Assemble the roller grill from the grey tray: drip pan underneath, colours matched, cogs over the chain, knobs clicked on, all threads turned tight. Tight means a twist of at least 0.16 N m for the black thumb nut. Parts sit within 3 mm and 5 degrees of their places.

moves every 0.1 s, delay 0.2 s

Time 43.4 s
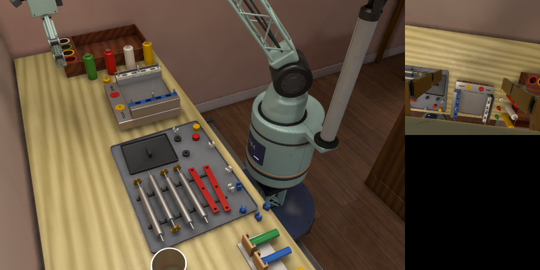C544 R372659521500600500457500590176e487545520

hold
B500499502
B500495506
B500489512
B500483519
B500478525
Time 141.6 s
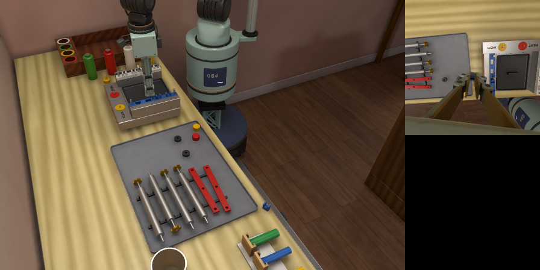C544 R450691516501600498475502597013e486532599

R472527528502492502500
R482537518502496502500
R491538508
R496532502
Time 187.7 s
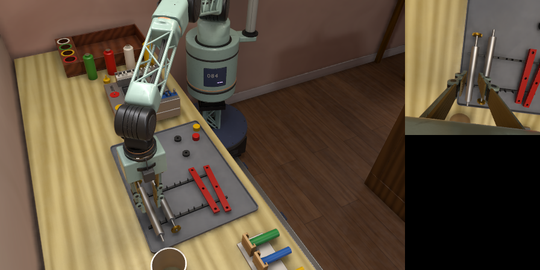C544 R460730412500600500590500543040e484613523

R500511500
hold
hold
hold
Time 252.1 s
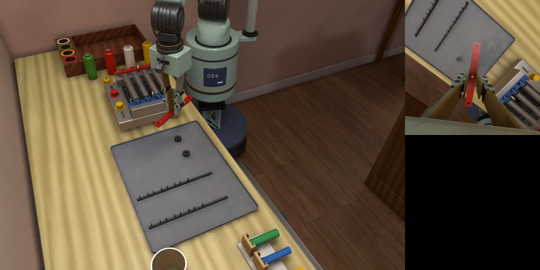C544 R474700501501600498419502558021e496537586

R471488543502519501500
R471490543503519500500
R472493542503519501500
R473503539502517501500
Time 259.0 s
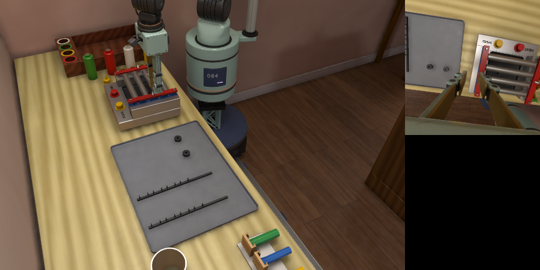C544 R457697528499600500456499590044e489529605

R528524461499493499500
R527529464498494499500
R522535469498494499500
R517537478498494498500
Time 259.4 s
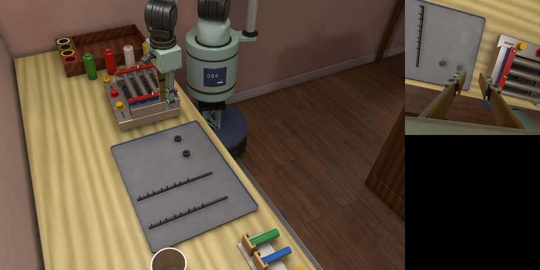C544 R469705511499600502447498585044e493536589

R511536485498495498500
R506532492498496499500
R503525496
R501518499
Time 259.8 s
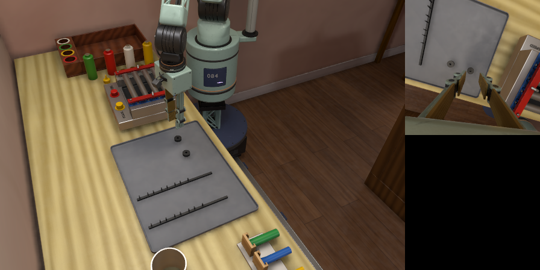C544 R476719501499600502440498580044e494545575

R500510500499499499500
R500504500
hold
hold
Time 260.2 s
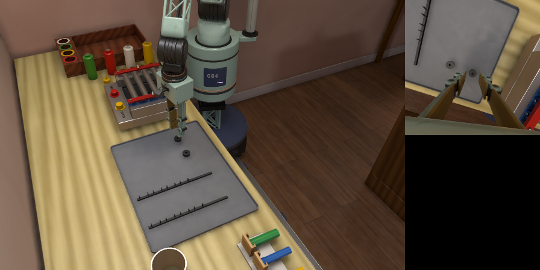C544 R477727500500600501438499579044e493549570

hold
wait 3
R500507500
R500514501
R500521501
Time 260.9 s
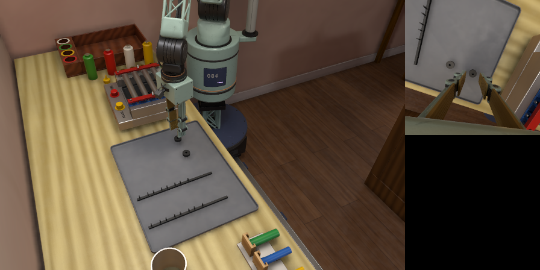C544 R477728500500600500438500579044e493549570

R500521501
R500518500
R500512500
R500505500
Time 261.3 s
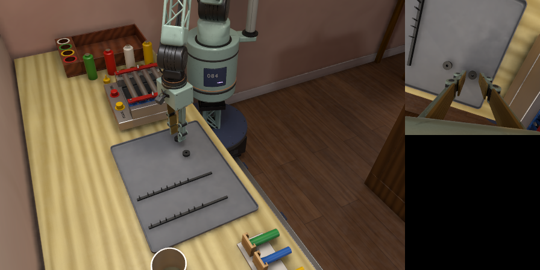C544 R477735500500600501438500579044e492553565

hold
R500500500
R500500500500500501474
hold
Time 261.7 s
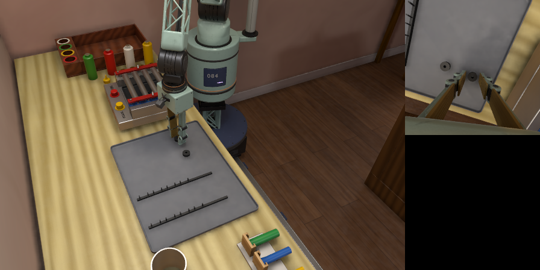C544 R477738500500600500438500579044e491555563

hold
hold
hold
hold
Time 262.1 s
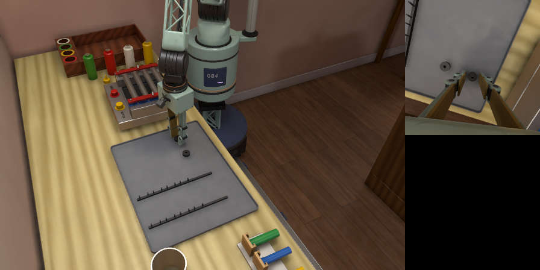C544 R477739500499600500438499579042e492555563

hold
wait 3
R500493500
R500484500
R500471500500499499500
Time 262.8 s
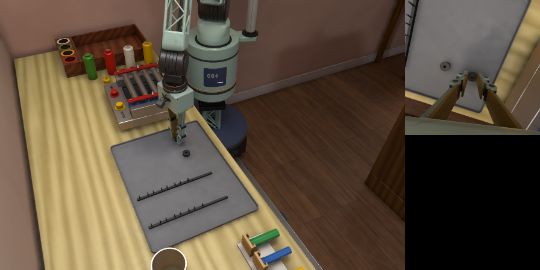C544 R477739500499600500438499579028e492555563

R500462500500497499500
R499454503500489500500
R497452506501480500500
R493456512501473500500
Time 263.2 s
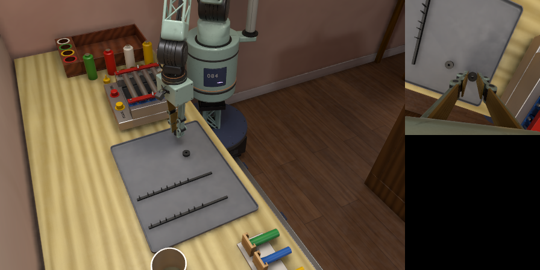C544 R477727500500600500437500577028e493549570

R489462518501469500500
R485470526501467500500
R482477533501467500500
R480485536502468500500
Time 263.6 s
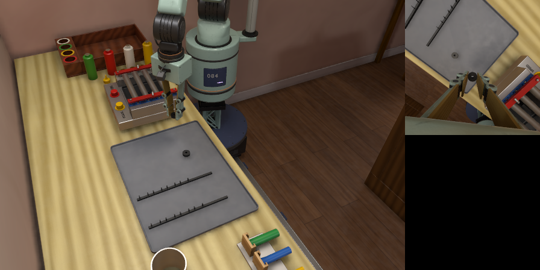C544 R474709505500600499413500549028e494539585

R479489539502468501500
R478493538502468501500
R477493539502467501500
R477494539502467501500
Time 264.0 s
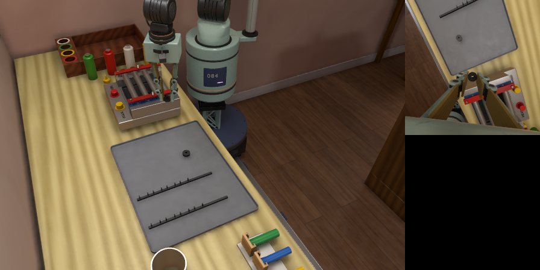C544 R466701520500600499400500502028e492531599

R478493540502468501500
R478494539501468501500
R478494539501467501500
R478494539502467501500
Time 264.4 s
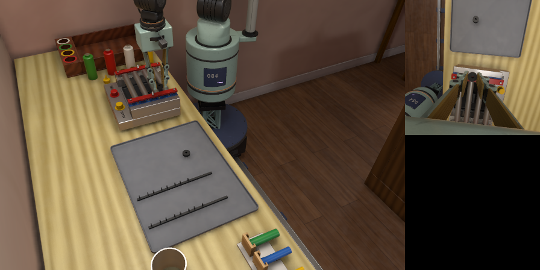C544 R457698537501600499410500455028e489527611

R478493540502468502500
R478493540502468502500
R478493540502467501500
R477494539502467501500
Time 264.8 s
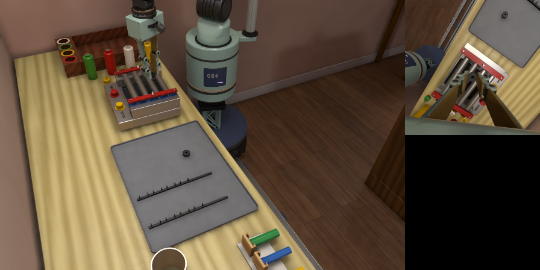C544 R448695553501600498442499419028e488523623

R477494539502468501500
R478496539502468502500
R478498538502469502500
R480506536502470502500
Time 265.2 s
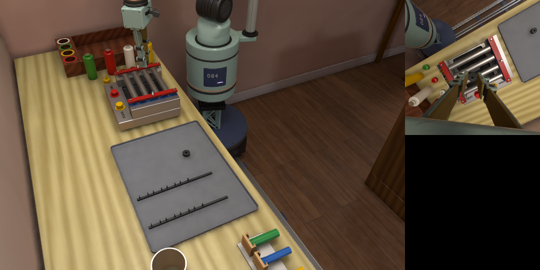C544 R439692570502600498487498401028e487520633

R481515534502472502500
R485523525503480502500
R491526515502489501500
R496522506502496501500
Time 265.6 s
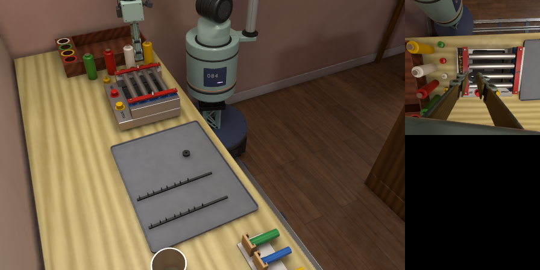C544 R430694585501600498531497405028e484519639

R499515503
R500507500
R500502500500500501500
hold
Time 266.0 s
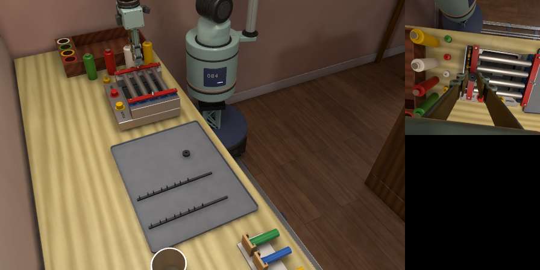C544 R428703589501600500540500408028e477522635

hold
hold
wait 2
R500501500
R499502499
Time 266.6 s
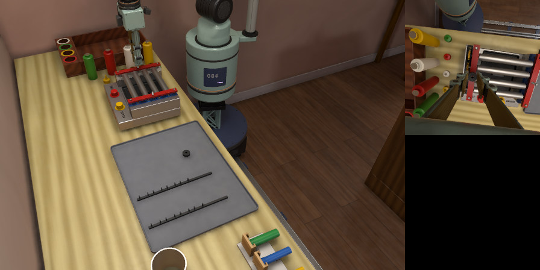C544 R428703589500600500540500408028e477522635

R499503499
R499503500
R500504500
R500505500
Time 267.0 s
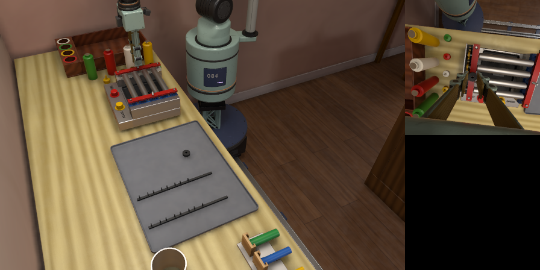C544 R427704589500600500540500408028e477522634

R500505500
R500505500
R500505500
R500505500
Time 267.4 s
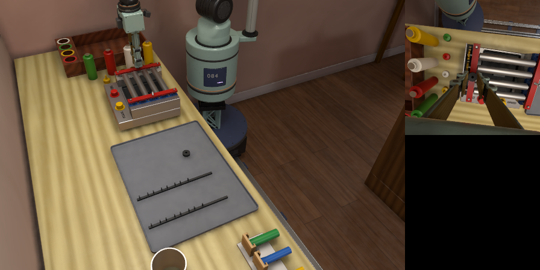C544 R427706589500600500540500408028e475523633

R500503500
R500502500
hold
hold
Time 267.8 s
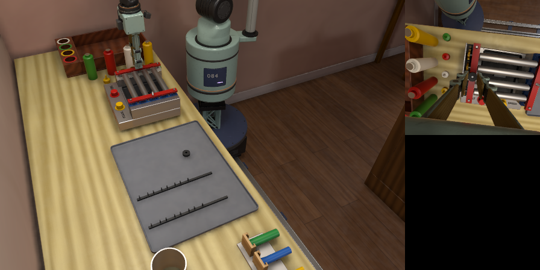C544 R427708589500600500540500408028e474523632

R500502500500511500500
R500502500500524500500
R500502500500533500500
R500502500500538500500
R500502500500540500500
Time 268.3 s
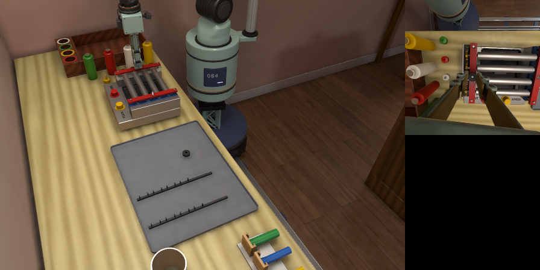C544 R427708589500600500525500403028e474523632

R500502500500540500500
R500502500500540500500
R500502499500540500500
R500502499500540500500
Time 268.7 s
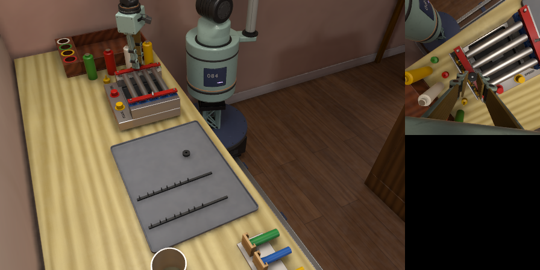C544 R427708589500600500469500405028e474523632

R500502499500540500500
R500502499499541500500
R500502499499541500500
R499502499500540500500
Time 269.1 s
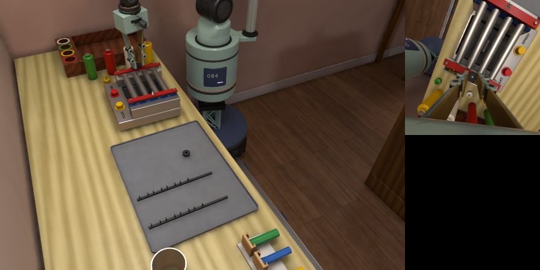C544 R427708590500600500421500439028e474523632

R499502499500540500500
R499502499499540500500
R499502499499541500500
R499502499500541500500
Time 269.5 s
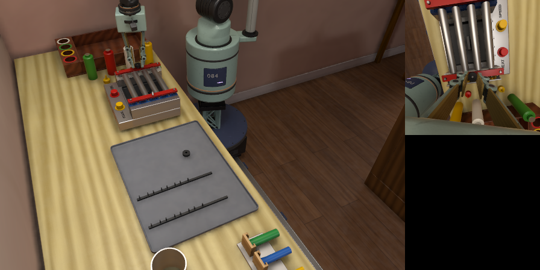C544 R428708590500600501400500493028e474523631

R499502499500540500500
R499502499500540501500
R499502499500540501500
R499502499500540500500
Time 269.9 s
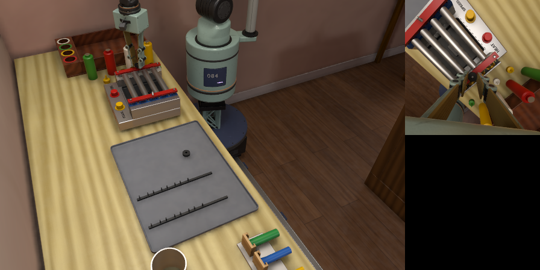C544 R428708590500600500414500550028e474523631

R499502499500541500500
R499502499500541501500
R499502500500540501500
R499502500500540500500
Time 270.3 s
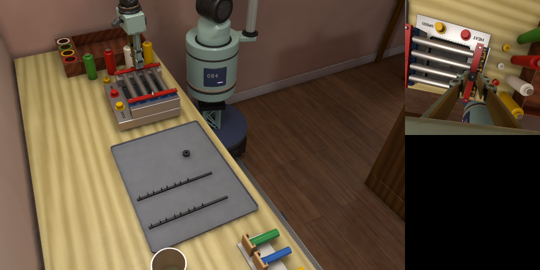C544 R428708589501600501457500590028e474523631

R499502500500540500500
R499501500500541501500
R499501500500541501500
R499501500500540500500
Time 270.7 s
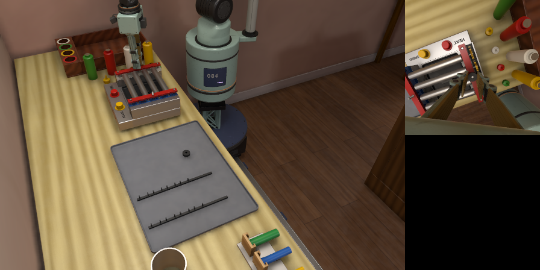C544 R428708589501600500514500599028e474523631

R499501500499540500500
R499501500500540500500
R499501500500540500500
R499501500500540501500
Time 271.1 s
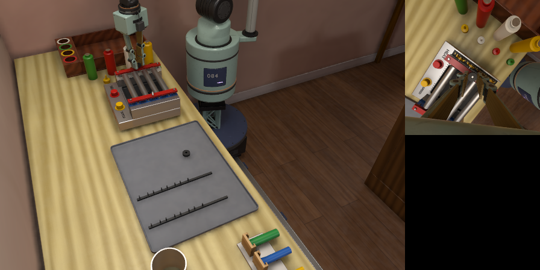C544 R428708589500600500567500574028e474523631

R499501500500541500500
R499501500500541500500
R499501500500540501500
R499501500500540501500
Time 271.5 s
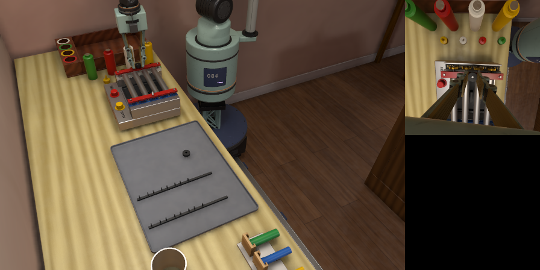C544 R428708589501600500597499524028e474523631

R499501500500539500500
R499501500500531500500
R500501500500521501500
R500501500500511501500
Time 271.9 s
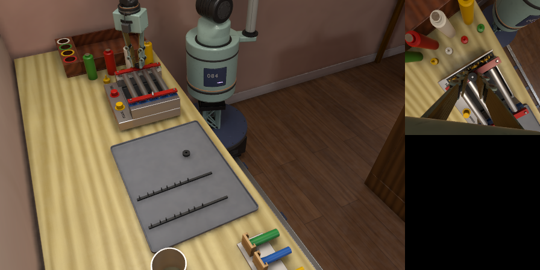C544 R427708589501600500594499466028e474523631

R500501500500504500500
hold
hold
R500501500500500500510
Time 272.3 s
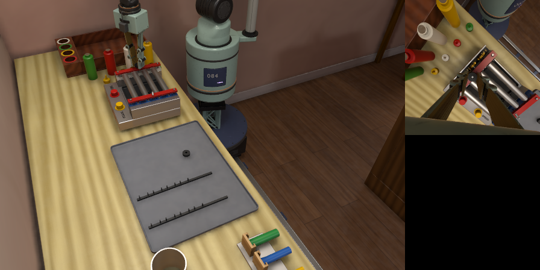C544 R427708589500600500585500448028e474523632

hold
hold
hold
R500500500500498500500
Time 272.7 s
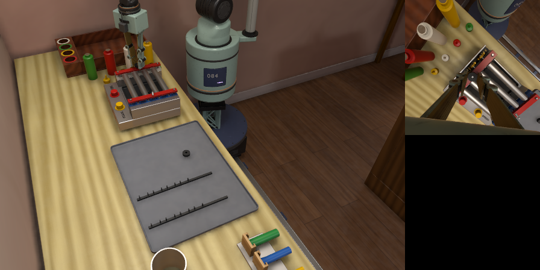C544 R427708589500600500585499448037e474523631

R500500500500488500500
R500500500500477500500
R500500500500468500500
R500500500500462500500
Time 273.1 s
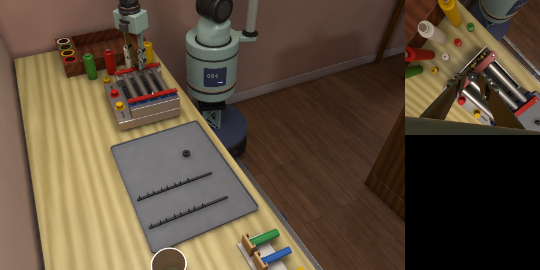C544 R427708589500600500589500454038e474524631

R500500500500460500500
R500500500500460500500
R500500500500460500500
R500500500500460500500
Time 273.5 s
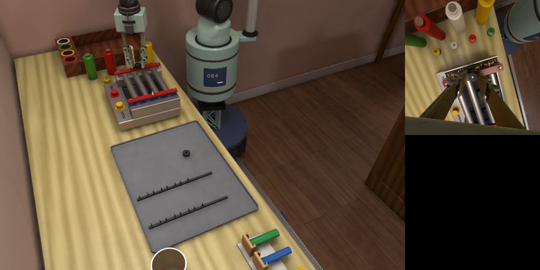C544 R427708589500600500600500505038e474524631

R500500500500460500500
R500500500500461500500
R500500500500461500500
R500500500500460500500
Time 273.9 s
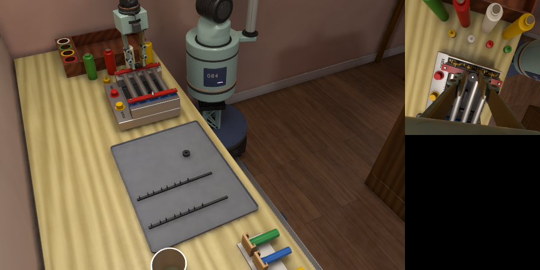C544 R427708589500600500580500560038e474524631

R500500500500460500500
R500500500500460500500
R500500500500460500500
R500500500500460500500
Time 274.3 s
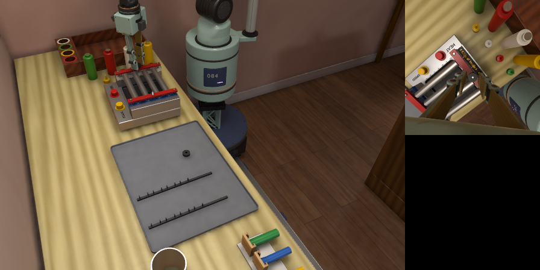C544 R427708589500600500532500595038e474524631

R500500500500461500500
R500500500500461500500
R500500500500460500500
R500500500500460500500
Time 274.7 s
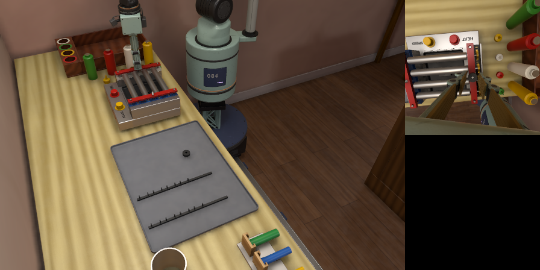C544 R427708589500600500474500597038e474524631

R500500500500460500500
R500500501500460500500
R500500501500460500500
R500500500500461500500
